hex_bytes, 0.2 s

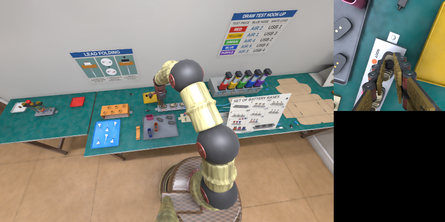R -46 867 578, 0 100 0, -50 0 87, 17. Base. Camera 930, 0 86 51, 100 0 0

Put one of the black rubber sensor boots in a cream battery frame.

7F980382A800800800E22800800800
